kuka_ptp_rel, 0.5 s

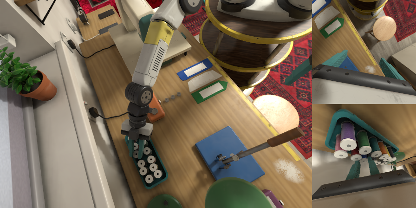R joints 28 75 23 42 -11 21 -30, 947 -383 66, 71 6 -71, -9 100 0, 27. L joints -9 25 0 96 -10 60 14, 606 99 272, 0 0 -100, 0 100 0, 110. Camera 948 -224 686, -35 -22 -91, -32 94 -11

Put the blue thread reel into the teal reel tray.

R: PTP_REL {A1 -0.12, A2 -0.74, A3 -0.18, A4 0.31, A5 0.06, A6 0.36, A7 0.34}
R: GRIP(41.9)
